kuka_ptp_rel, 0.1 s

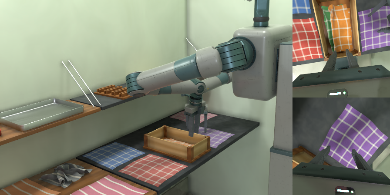R joints 55 38 -89 109 -128 85 -44, 499 -201 51, 5 -11 -99, -88 -47 1, 91. L joints 72 18 -109 127 54 -81 115, 386 10 131, 11 -7 -99, -1 -100 7, 39. Torso joints 815. Base. Camera -551 1476 816, 63 -73 -27, -77 -64 -4

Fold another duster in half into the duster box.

R: PTP_REL {A1 0.58, A2 0.84, A3 -0.29, A4 -0.05, A5 0.48, A6 -1.34, A7 -4.18}
R: GRIP(83.8)
L: PTP_REL {A1 0.13, A2 -0.97, A3 0.23, A4 -0.92, A5 1.08, A6 -0.06, A7 0.05}
L: GRIP(42.5)
